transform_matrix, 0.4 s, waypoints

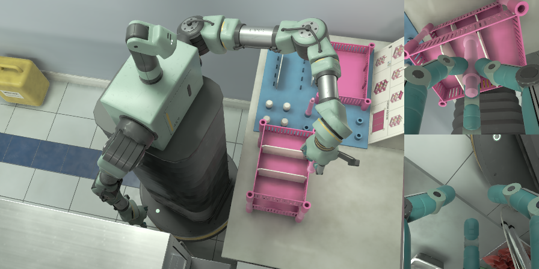R -71 -290 478, -3 7 -100, 89 46 0, 40, tips 0 -28 147, 24 14 147, -24 14 147. L 535 35 1225, 0 0 -100, 42 -91 0, 11, tips 0 13 145, 11 -6 146, -13 -7 146. Base. Camera 525 -447 2428, -25 31 -92, 88 47 -8
right matrix: -0.458 0.889 -0.032 -0.071 0.886 0.459 0.071 -0.290 0.078 0.004 -0.997 0.478; gripper: 0.040; thumb: 0.000 -0.028 0.147; index: 0.024 0.014 0.147; middle: -0.024 0.014 0.147
left matrix: 0.908 0.420 -0.004 0.535 0.420 -0.908 0.001 0.035 -0.003 -0.002 -1.000 1.225; gripper: 0.011; thumb: 0.000 0.013 0.145; index: 0.011 -0.006 0.146; middle: -0.013 -0.007 0.146
base: 0.000 0.000 0.000

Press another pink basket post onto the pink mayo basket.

right matrix: -0.455 0.890 -0.027 -0.071 0.887 0.455 0.076 -0.291 0.080 0.011 -0.997 0.478
left matrix: 0.882 0.471 0.003 0.567 0.471 -0.882 -0.002 -0.059 0.001 0.003 -1.000 1.209; gripper: 0.021; thumb: 0.000 -0.010 0.130; index: -0.021 0.012 0.119; middle: 0.018 0.011 0.120
base: 0.001 -0.001 0.000
